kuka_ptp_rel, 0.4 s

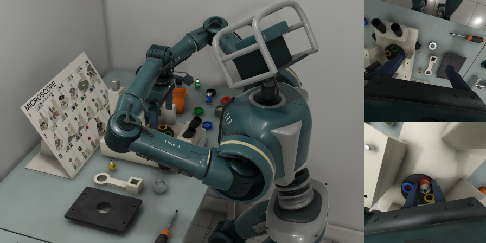R joints -68 145 62 100 -74 73 -165, 464 -159 102, 0 0 -100, 68 -73 0, 32. L joints 110 14 -78 101 -68 102 -89, 352 -6 268, 0 0 -100, 0 100 0, 110. Torso joints 306. Base. Camera -169 1226 1161, 29 -77 -56, -94 -34 -1

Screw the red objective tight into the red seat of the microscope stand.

R: PTP_REL {A1 1.62, A2 0.70, A3 -2.24, A4 0.08, A5 1.40, A6 -1.58, A7 17.29}
R: GRIP(0.0)
